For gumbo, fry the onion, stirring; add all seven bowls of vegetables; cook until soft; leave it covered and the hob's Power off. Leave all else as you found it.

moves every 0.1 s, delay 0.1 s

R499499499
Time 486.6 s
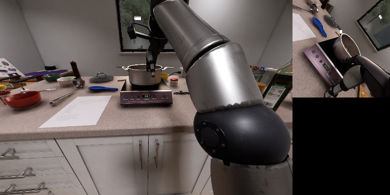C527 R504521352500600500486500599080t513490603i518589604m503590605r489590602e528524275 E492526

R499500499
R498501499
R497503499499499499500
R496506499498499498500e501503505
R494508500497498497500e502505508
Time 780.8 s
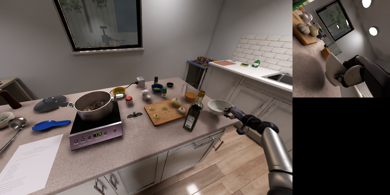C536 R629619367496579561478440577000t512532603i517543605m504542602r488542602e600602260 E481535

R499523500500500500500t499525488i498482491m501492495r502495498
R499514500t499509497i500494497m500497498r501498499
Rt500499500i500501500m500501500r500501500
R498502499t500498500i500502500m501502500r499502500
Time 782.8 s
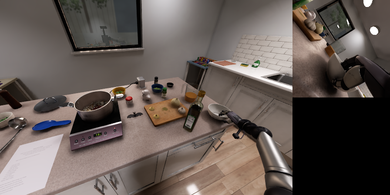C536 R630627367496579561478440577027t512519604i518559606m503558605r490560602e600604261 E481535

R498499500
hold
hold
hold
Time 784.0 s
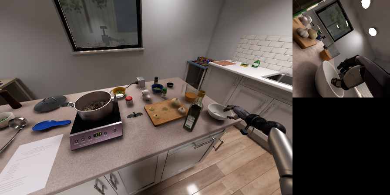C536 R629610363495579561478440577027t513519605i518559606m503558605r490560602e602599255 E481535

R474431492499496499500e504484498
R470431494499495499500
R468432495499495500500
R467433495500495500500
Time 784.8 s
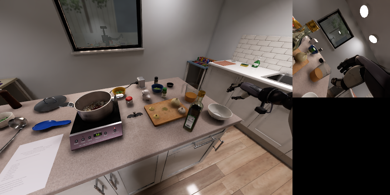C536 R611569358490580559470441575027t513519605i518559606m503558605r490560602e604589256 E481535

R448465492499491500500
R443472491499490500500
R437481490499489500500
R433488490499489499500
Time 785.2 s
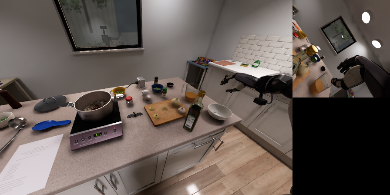C536 R597559356486581557464442573027t513519605i518559606m503558605r490560602e604585260 E481535

R429494490499488499500
R427498489498488499500
R426499489498487499500
R426500489498487500500
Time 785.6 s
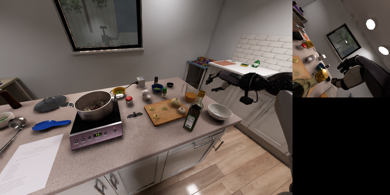C536 R573556352479582554453443568027t513519605i518559606m503558605r490560602e604584261 E481535

R426500489499487500500
R425500489499487500500
R426500489499487499500
R426500489498487499500
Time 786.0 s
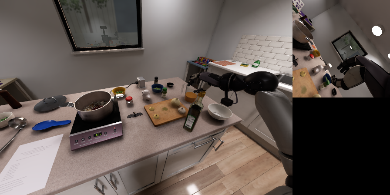C536 R551556349473582549444445562027t513519605i518559606m503558605r490560602e603582264 E481535

R426502489498487499500
R427505489498488500500
R428510489499488500500
R430514489499488500500
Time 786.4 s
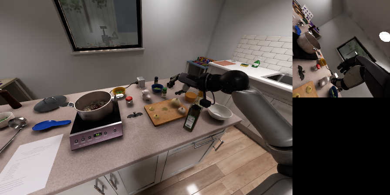C536 R528557345467584544436446555027t513519605i518559606m503558605r490560602e601577271 E481535

R431519489499488499500
R432524490499488499500
R433529490499489499500
R435533490499489500500
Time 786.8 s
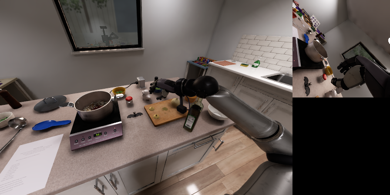C536 R509562342463584539430447548027t513519605i518559606m503558605r490560602e597572279 E481535

R436535490499489500500
R436536490499489500500
R436537490499489500500e470494535
R436538490499489499500e466494536
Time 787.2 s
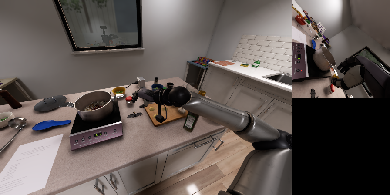C536 R487574339459585533424448539027t513519605i518559606m503558605r490560602e591568287 E481535

R436538490499489499500e462497537
R436538490499489499500e458497536
R436537490499489500500e455502535
R436537490499489500500e450506534
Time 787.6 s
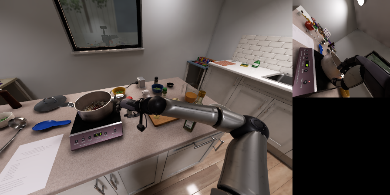C536 R468586336457586527419450530027t513519605i518559606m503558605r490560602e579566299 E481535

R438536490499490500500
R441534490499490500500
R452528491499492500500
R465521493499494500500
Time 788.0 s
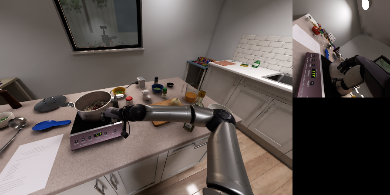C536 R451596333454586521416450523027t513519605i518559606m503558605r490560602e564568309 E481535

R480512496
R490505498
hold
hold
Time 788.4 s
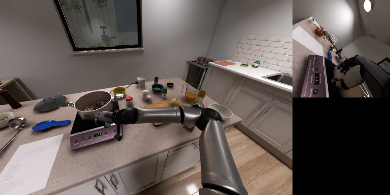C536 R442601332453587518415450519027t513519605i518559606m503558605r490560602e556570312 E481535

hold
hold
B500505503
B500514507
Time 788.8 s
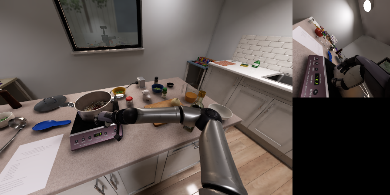C536 R442601332453587518415450519027t513519605i518559606m503558605r490560602e556570312 E481535

B500525512
B499535517
B499545522
B498553526
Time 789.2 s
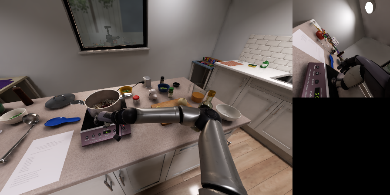C536 R441601331453587518415450519027t513519605i518559606m503558605r490560602e558570312 E481535

B498559529
B498563532
B498567534
B498570535
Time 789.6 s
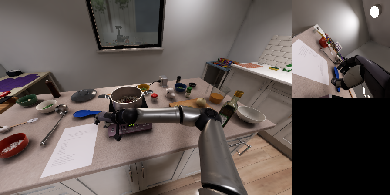C536 R442601331453587518415450519027t513519605i518559606m503558605r490560602e560570312 E481535

B497571535
B497570534
R500499498 B497567533
B498563531
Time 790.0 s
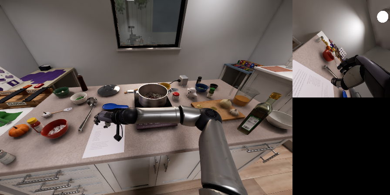C536 R442601332453587518415450519027t513519605i518559606m503558605r490560602e561570312 E481535

B498557529
B499550525
B499541521
B499532516
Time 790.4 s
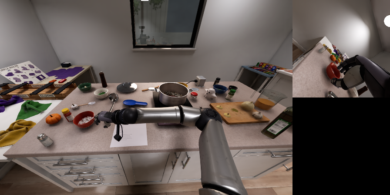C536 R442601332454587518415451519027t513519605i518559606m503558605r490560602e560570312 E481535

B499522511
B500512506
hold
hold
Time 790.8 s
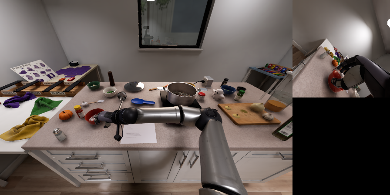C536 R442601332454587518415451519027t513519605i518559606m503558605r490560602e557570312 E481535

hold
hold
hold
R496501504t500499500i500502500m500502501r500501500
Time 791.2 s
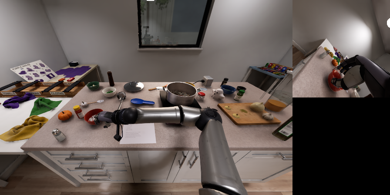C536 R442601331453587518415450519027t513519605i518559606m503558605r490560602e556570312 E481535

R493503511
R485507523m500502500
R478511534500501500500
R471513544
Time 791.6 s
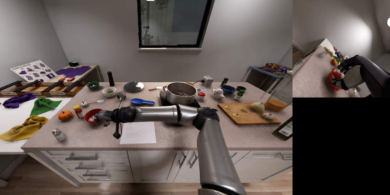C536 R439603336453587518415450519029t513518605i518561606m503560605r490561602e554570313 E481535

R468515550500502500500e455501507
R468514552e453514507
R470514550501502500500e455529506
R476511540
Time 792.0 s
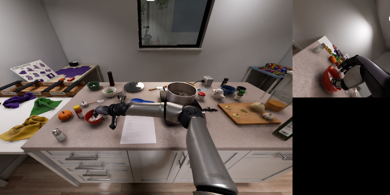C536 R430607351454587518415451520030t513518605i518561606m503561605r490561602e541569315 E481535

R483509528
R490505516
hold
hold
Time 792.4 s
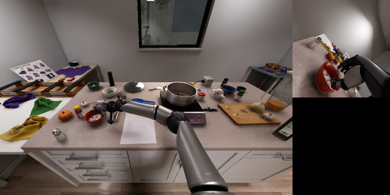C536 R425610360454587519416451521030t513518605i518561606m503561605r490561602e532578315 E481535

hold
hold
hold
hold
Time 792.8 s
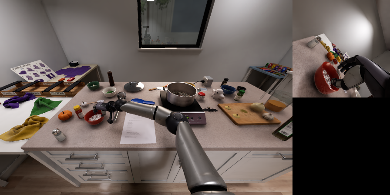C536 R425611360454587519416451521030t513518605i518561606m503561605r490561602e531579315 E481535

hold
R501499498
hold
hold
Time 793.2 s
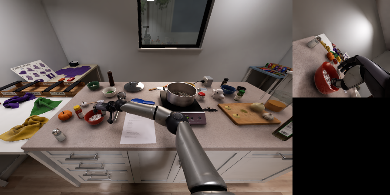C536 R425611360454587519416451521030t513518605i518561606m503561605r490561602e531579315 E481535

hold
hold
R498503499
R497508500
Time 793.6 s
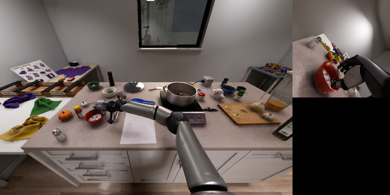C536 R425611360454587519416451521030t513518605i518561606m503561605r490561602e531579315 E481535

R495518503
R494525505
R493530505
R493529505
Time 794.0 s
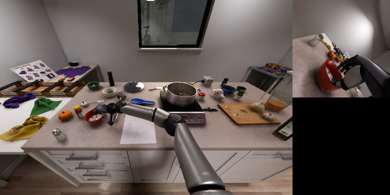C536 R424616361454587519416451521030t513518605i518561606m503561605r490561602e529582315 E481535

R493527504
R493525503
R494523503
R494522502
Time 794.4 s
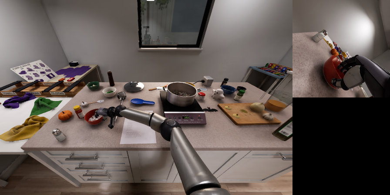C536 R422624363454587519416451521030t513518605i518561606m503561605r490561602e525588314 E481535

R496515501
hold
R499503500
Rt500505500i500495500m500496500r500497500
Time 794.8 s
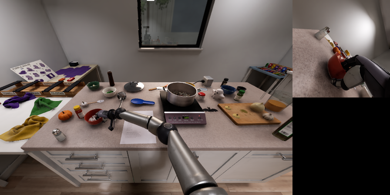C536 R420629364454587519416451521030t513518605i518561606m503561605r490561602e523593313 E481535

Rt500506500i500494500m500495500r500496500
Ri500494500r500496500
Rt500505500i500494500m500495500r500496500
Rt500504500i500494500m500495500r500496500
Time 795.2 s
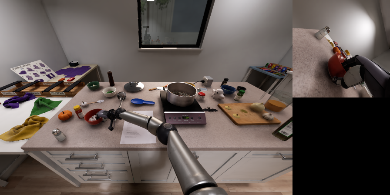C536 R420630364454587519416451521019t513524605i518555606m503556605r490557602e522593313 E481535

Rt500504500i500494500m500495500r500496500
Rt500505500i500494500m500495500r500496500
Rt500505500i500494500m500495500r500496500
Rt500505500i500493500m500495500r500496500
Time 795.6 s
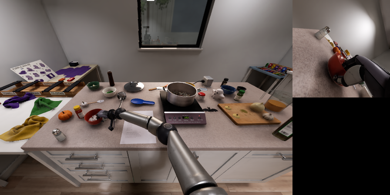C536 R420630364454587519416451521009t513528605i518549606m503551605r490553602e522593313 E481535

Rt500505500i500499499m500495500r500496500
Rt499500500m500495500r500496500
Rt500504499i499497499m501500500r500493500
Rt502518492i498485495m501497497r500491500
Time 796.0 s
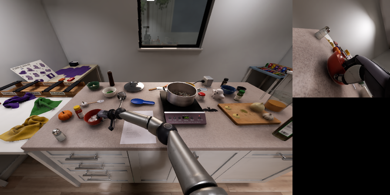C536 R420630364454587519416451521002t513531605i518547606m503545606r490547602e522593313 E481535

Rt504533482i498476490m501492495
R500498498t505534480i498477488m500491495r501494497
R500489498t504531483i500481490m500494497r501494497
R500479498r501494497
